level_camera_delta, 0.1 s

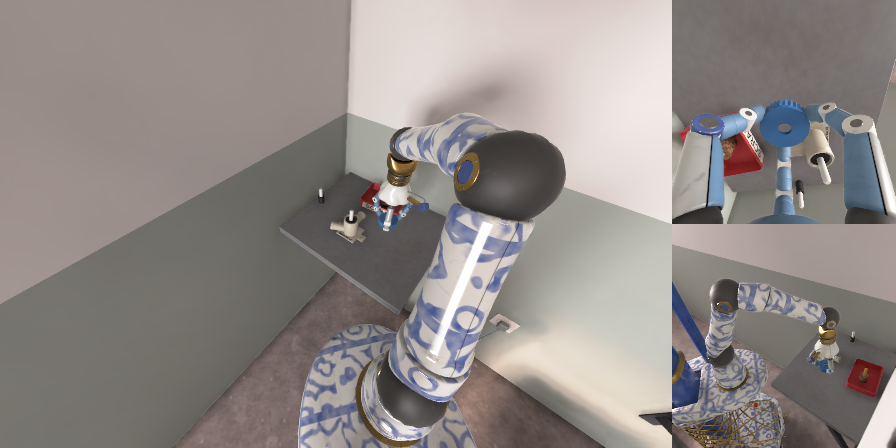R 163 540 508, 1 100 0, -98 1 -20, 52, tips 0 -32 146, 29 17 146, -30 18 146. Base. Head -12 48. Camera 1437, 0 74 67, 100 0 0

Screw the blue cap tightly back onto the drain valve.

R481468504500456500485t500522492i475485488m527484488 B500500500 E500499
